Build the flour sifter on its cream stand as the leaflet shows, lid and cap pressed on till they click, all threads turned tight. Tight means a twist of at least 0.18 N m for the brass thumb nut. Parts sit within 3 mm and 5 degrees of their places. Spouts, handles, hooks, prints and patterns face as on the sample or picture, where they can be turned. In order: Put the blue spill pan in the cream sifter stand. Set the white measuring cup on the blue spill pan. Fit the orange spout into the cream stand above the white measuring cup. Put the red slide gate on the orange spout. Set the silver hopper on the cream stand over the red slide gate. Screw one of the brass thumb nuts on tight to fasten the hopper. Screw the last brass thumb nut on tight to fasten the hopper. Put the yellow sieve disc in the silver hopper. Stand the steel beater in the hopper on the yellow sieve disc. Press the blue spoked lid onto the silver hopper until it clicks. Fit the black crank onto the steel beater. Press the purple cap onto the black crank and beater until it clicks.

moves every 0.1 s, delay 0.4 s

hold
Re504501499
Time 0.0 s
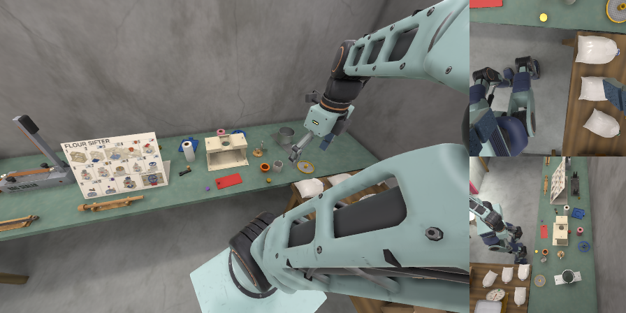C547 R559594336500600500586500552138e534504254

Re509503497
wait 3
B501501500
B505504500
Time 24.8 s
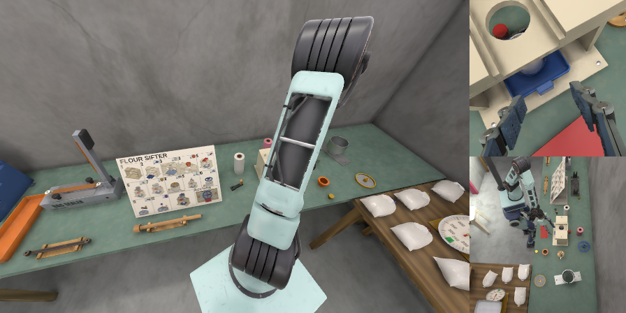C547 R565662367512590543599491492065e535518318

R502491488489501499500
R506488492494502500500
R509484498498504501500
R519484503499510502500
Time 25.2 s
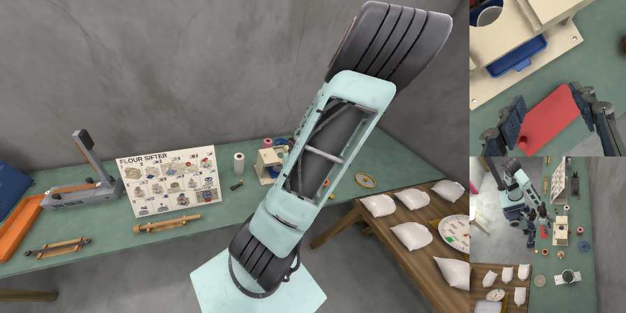C547 R568658361518597515598484492065e543515307

R530486505499516503516
R543487509499522505500
R552487510499527506500
R557496511500531506500e534522506
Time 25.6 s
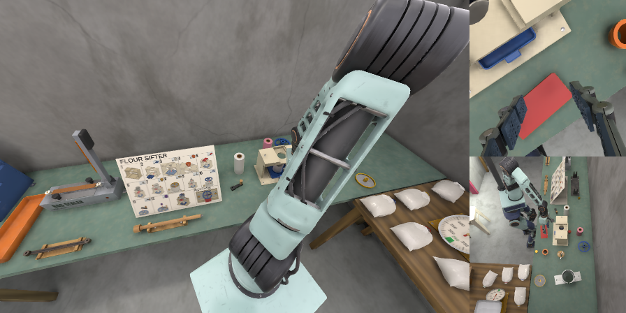C547 R572652358518598507598483488065e545513303

R558506511501532506500
R553516510502529505500
R548522509502526504500
R535524507502520503500
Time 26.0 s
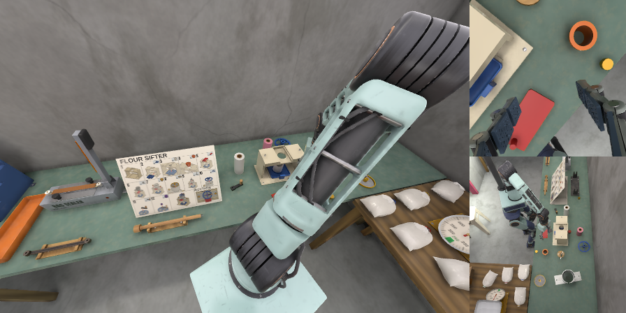C547 R591647362511599500588490454081e553517302

R522523505502515502500
R511519503501509500500
R505516501501504499500
R501509501501501499500
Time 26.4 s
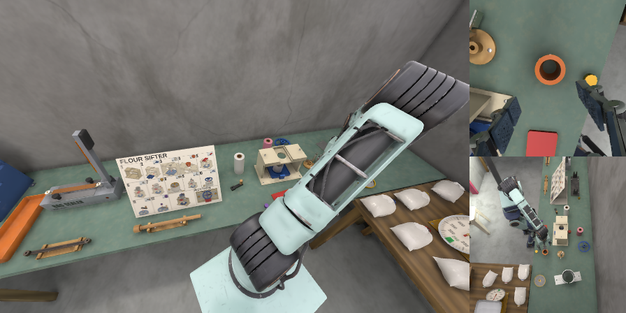C547 R613654365502600498562498422081e569531308

hold
hold
R500507500
R500514500
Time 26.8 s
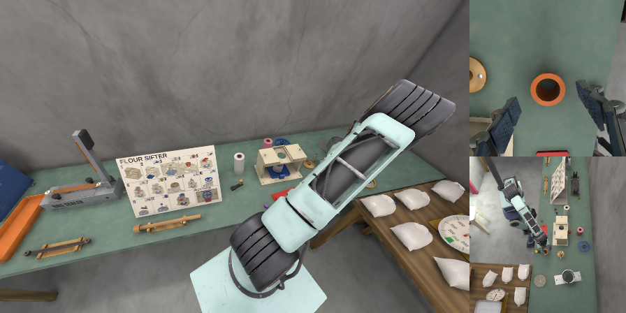C547 R618662366500600500552500415081e574539311

R499518500
R499516500
R499510500
R500503500
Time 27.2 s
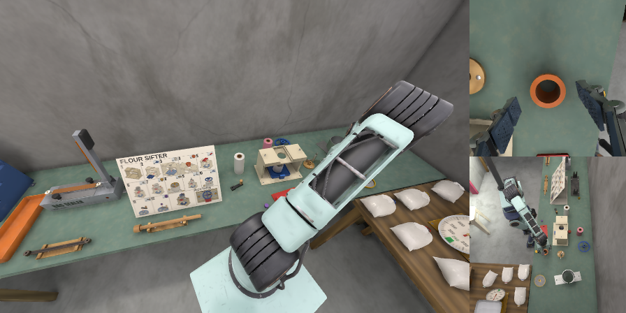C547 R618664366501600500552500415081e574540311

hold
R500500500500500500463
R500500500
hold
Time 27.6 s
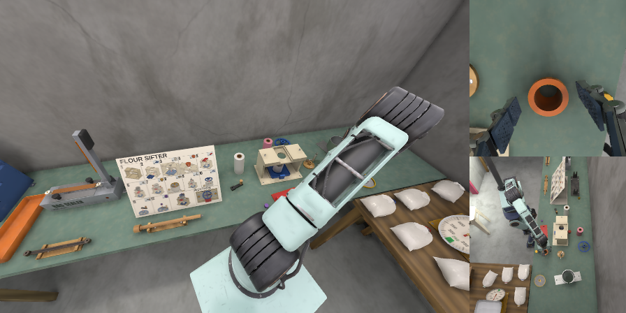C547 R617670366501600500553500415081e575543313

hold
hold
hold
hold
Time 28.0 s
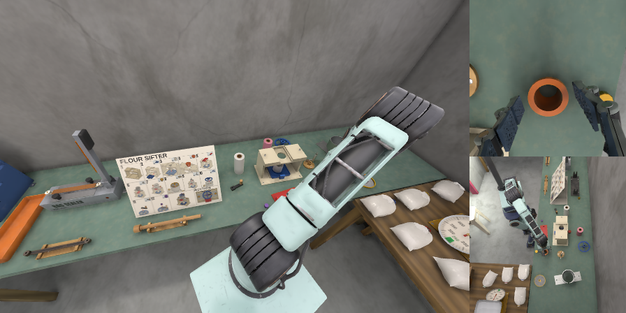C547 R617670366501600500553500415066e576543313

hold
R500494500
R498486500500501500500e498492494
R491474499500502500500
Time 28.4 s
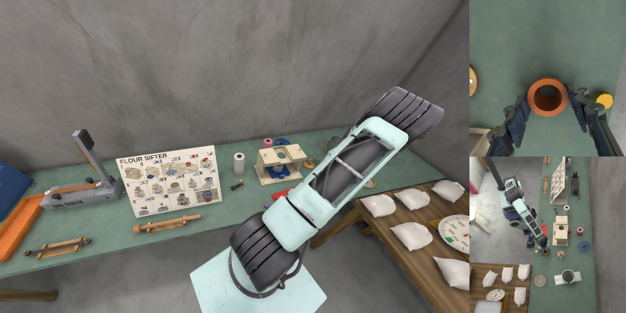C547 R617670366501600500553500415052e576543313

R483465498500503500500
R470462497500504500500
R459462496499505500500
R453463495499506501500
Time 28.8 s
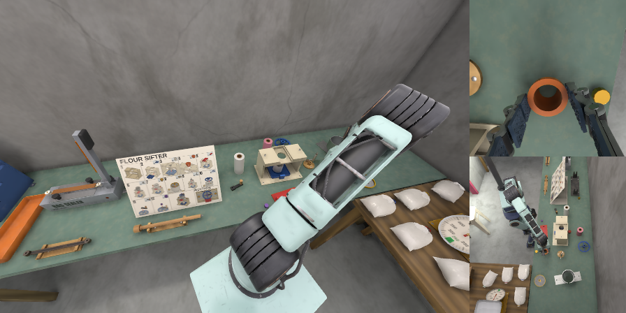C547 R617666366501600500552500414052e575541312

R453464495499506501500
R453464499500507501500
R453465506500507501500e469478488
R455466517499507501500e475485495
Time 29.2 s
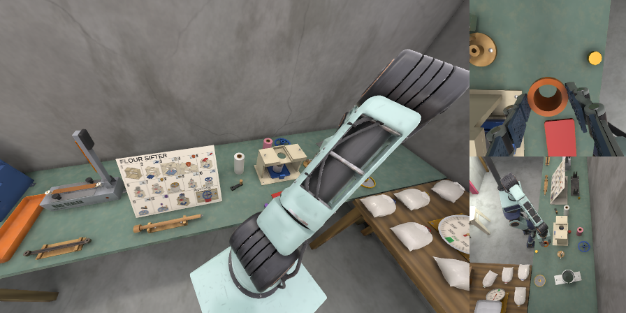C547 R603649365502600500546499411052e564527308

R459468527499507501500
R464473537500506501500
R469478542500506500500
R476490538500506500500
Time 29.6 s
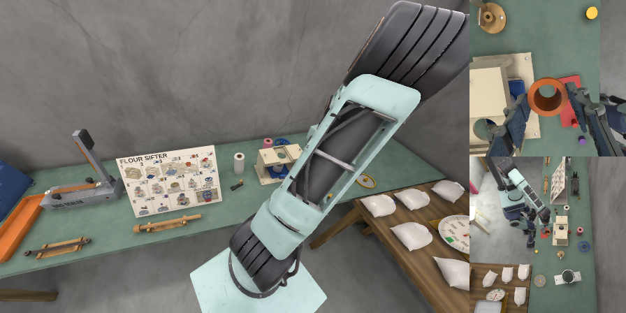C547 R582634366501600501536500407052e549515302

R481502532500506500500
R487517522501505501500
R491526514501504500500
R496525507501502500500
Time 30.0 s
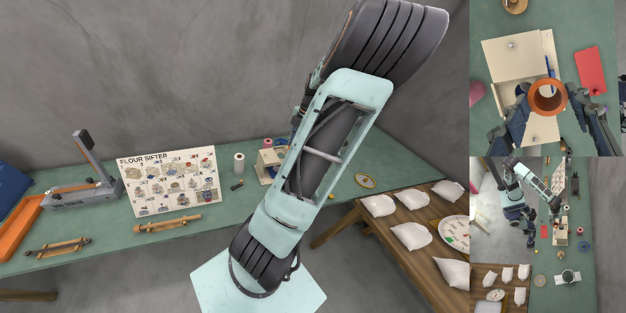C547 R567623382501600500527499404052e541513306

R499518502e506506505
R500508500
R501503499
hold
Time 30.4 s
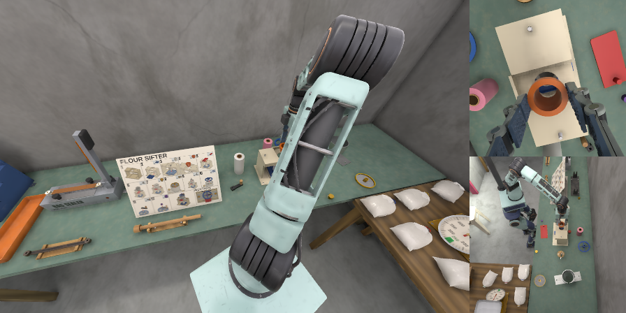C547 R562631391501600499520499402052e541519315

hold
R499505500
R499510499
R499514499
R500513500
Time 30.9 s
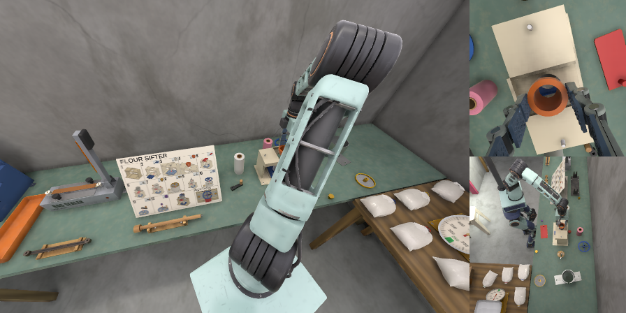C547 R562634391501600500521500402052e543520317

R500512500
R500511500
R500510500
R500508500
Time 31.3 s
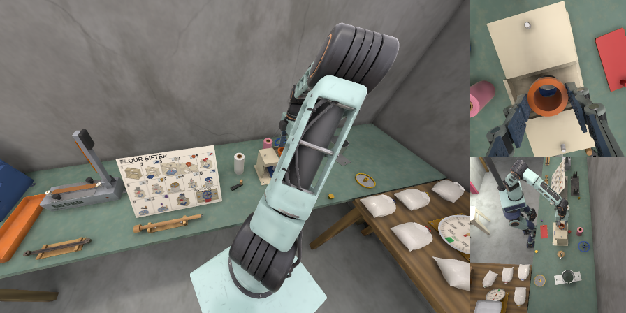C547 R561638390501600500521500402052e543521318

R500505500
hold
hold
R500500500500500500510
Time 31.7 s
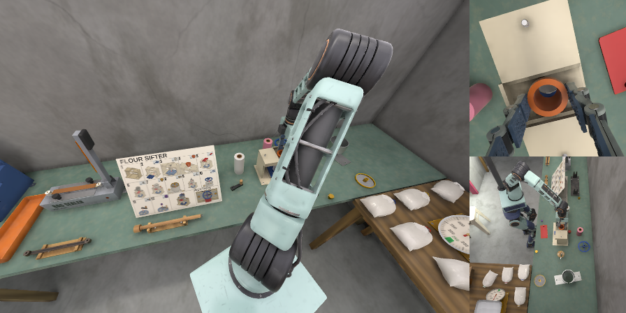C547 R562643391501600500521500402052e544523320

R500500500500500500509
hold
hold
hold
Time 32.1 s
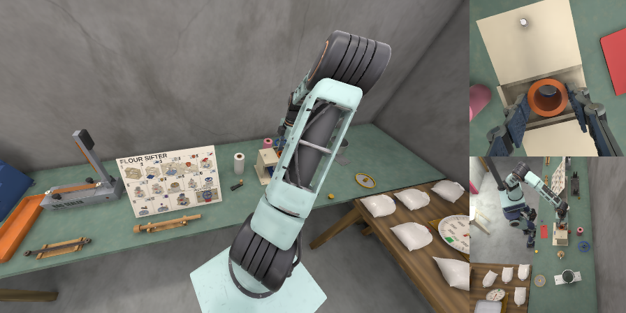C547 R562644391501600500521500402052e544523320

hold
R499494499
R499487497
R498480490500499500500
R496476480500499500479
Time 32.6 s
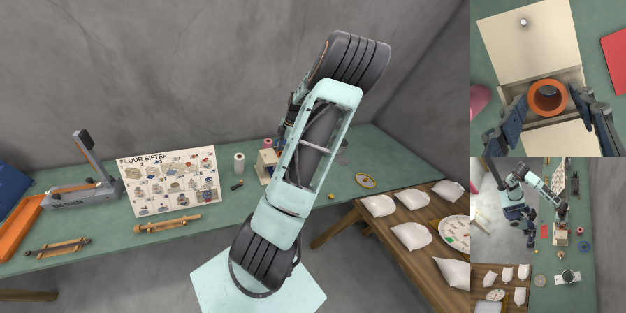C547 R562644391501600500521500402062e544523320

R494480465500498500500
R492489453499497501500
R490502447499497501500
R489512445e490484469
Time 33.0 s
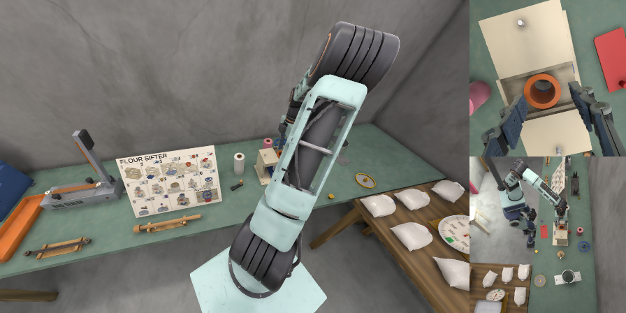C547 R561638387501600500522500402062e543520317

R490519447499497500500
R491524450499496500500
R492534459499497500500
R494542470500497500500
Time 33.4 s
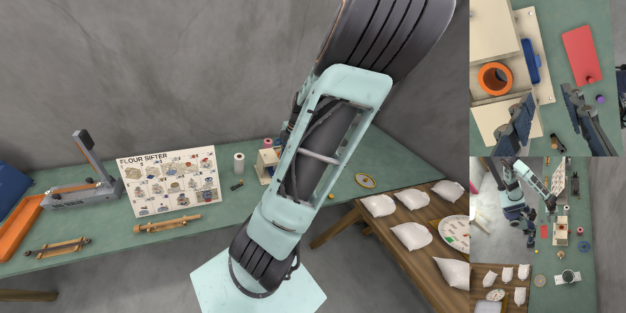C547 R557635367501600501525500403041e537511303

R496545483
R498541492499498501500
R500529498
R500518499
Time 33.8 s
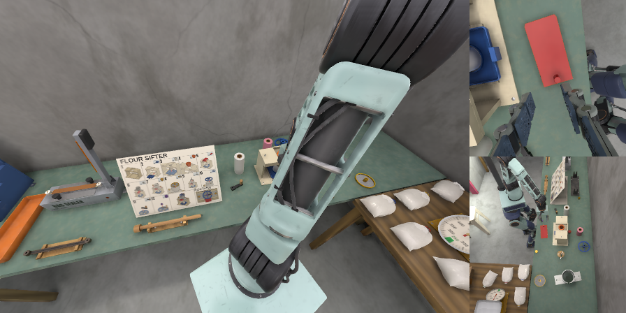C547 R553648347501600501530500405041e535507296

R500508500
hold
hold
hold
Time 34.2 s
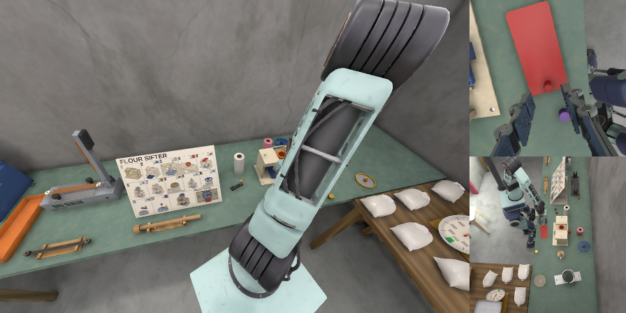C547 R552663344500600500532500405041e541514306

R500505500
R500510500
R500517500
R500522500
R499520499
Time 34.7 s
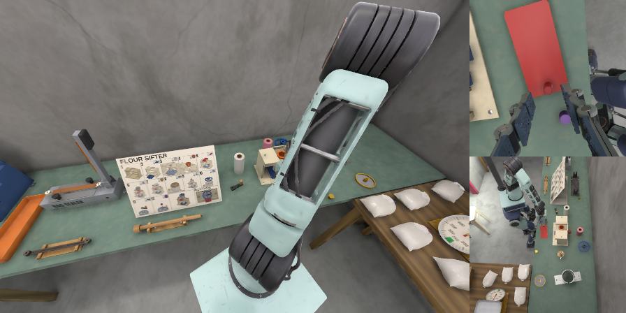C547 R552665344500600500532500405041e542515308

R500513500
R500506500
hold
hold
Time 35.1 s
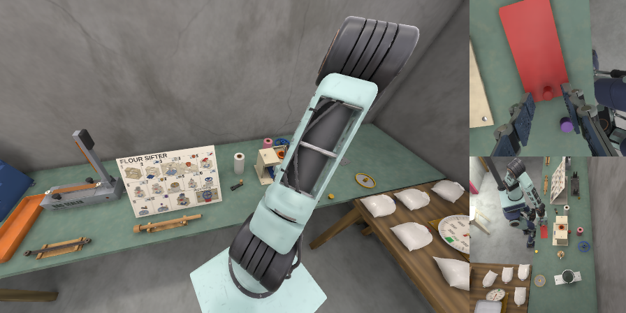C547 R552672344500600500532500405041e544519314

R500500499500500499460
hold
hold
hold
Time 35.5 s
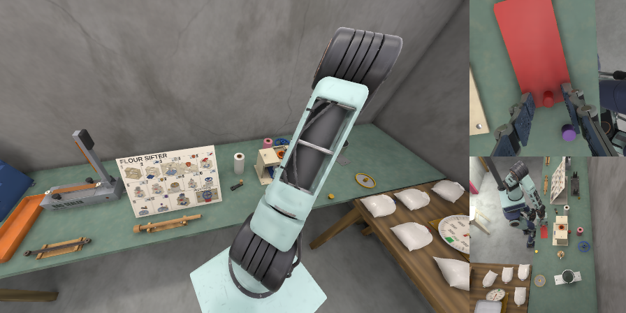C547 R552675344500600500532500405041e545522317

hold
hold
hold
hold
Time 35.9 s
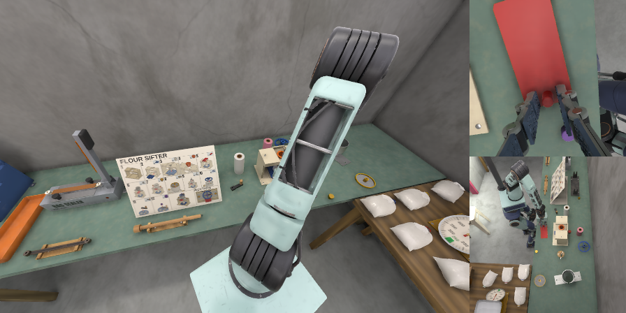C547 R552675344501600500532500405019e544521318

R500492500
R500482500500498500500e502488481
R500468500500491500500e500481468
R501456500500483501500e494475458
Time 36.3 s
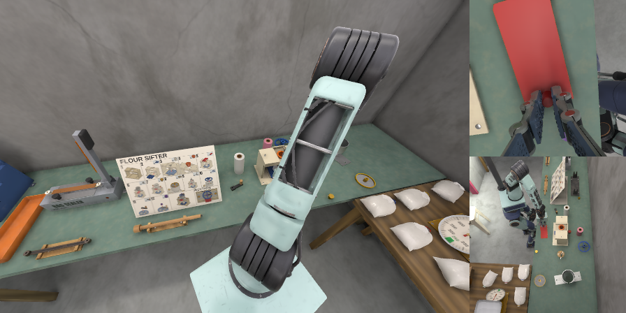C547 R552675344501600500532500405013e544521318

R500445501500475501500e487473451
R501439501500469500500e480474449
R507444502500468500500
R516453505499468500500
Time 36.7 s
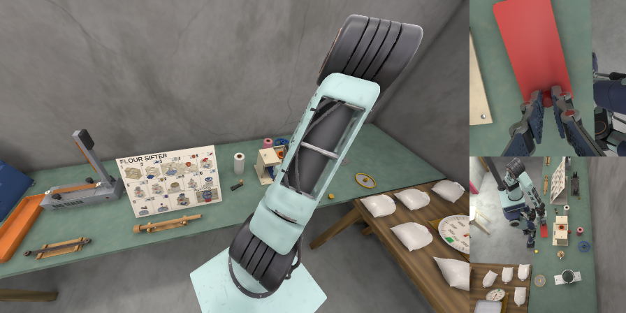C547 R552667343501600500538500407013e543516310

R532467510499467501500
R542480515500468501500
R538489523500469500500
R524492531500470499500
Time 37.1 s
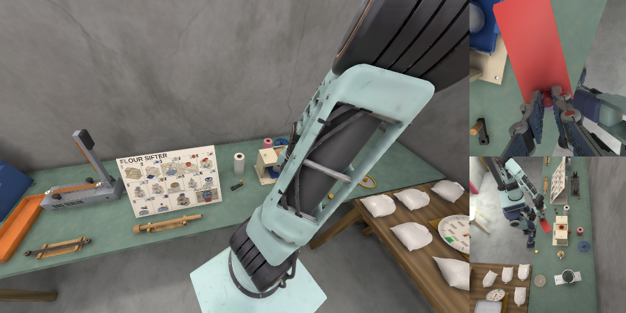C547 R554643344501600501572500431013e536506290

R505493541500470499500e523513516
R491495544501472499500e518513519
R487500536501479499500e512511518
R488506526501485500500
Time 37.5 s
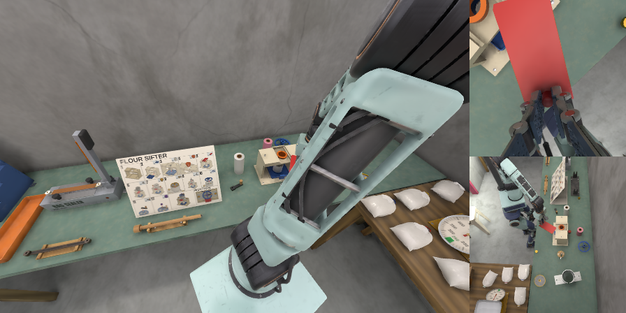C547 R568633350500600500596500472013e541507288

R494512514501491500500
R498514507501496500500
R499510502
hold
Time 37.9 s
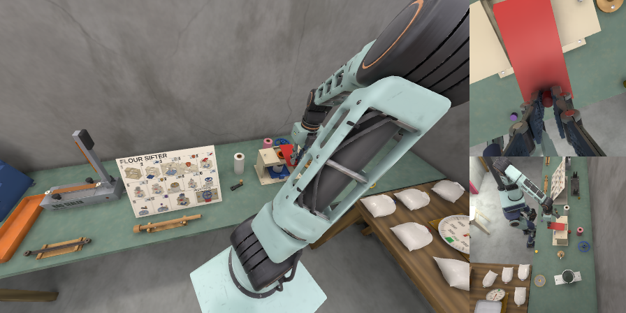C547 R567631367501600499599499512013e549513296

hold
hold
R500503500
R500506500
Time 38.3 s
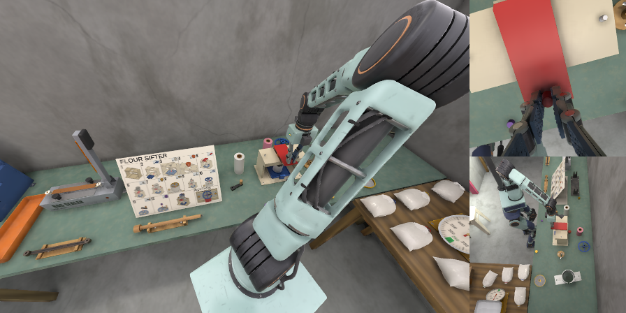C547 R566636371501600500598499520013e552516300

R499507501
R499507501
R500507501
R500506501
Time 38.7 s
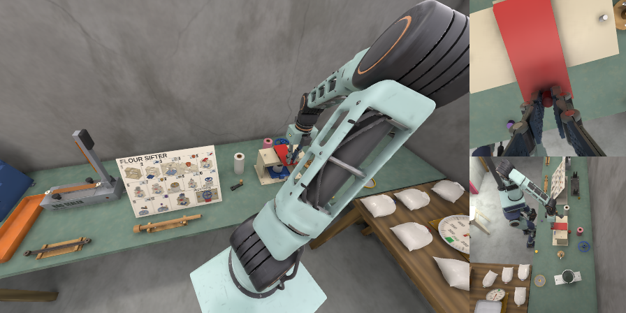C547 R566636371501600500598499520013e552516300

R500503500
hold
hold
hold
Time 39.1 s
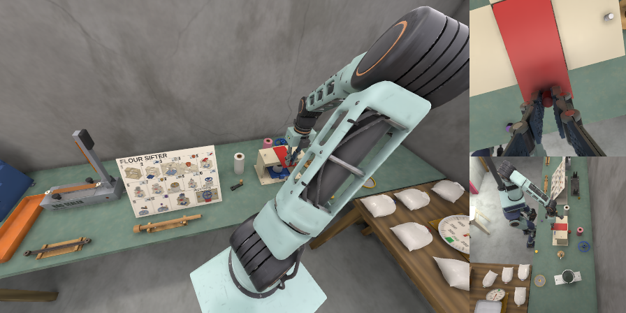C547 R565639371501600500598499520013e553517302

R500500500500500500513
hold
hold
hold
hold
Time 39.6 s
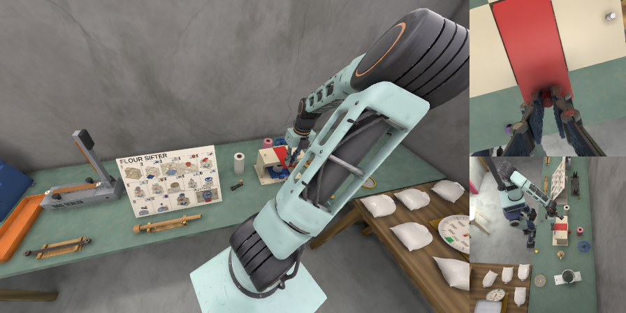C547 R565640371501600500598499520013e553517302

hold
R500494500
R501487501
R503482502
R506483505
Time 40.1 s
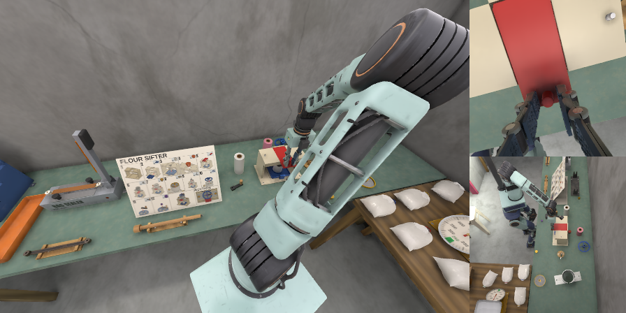C547 R565640371501600500598499520027e553517302

R513493511501501501500
R522503518502503501540
R533507524503510501540
R540506530506517500540e520519512
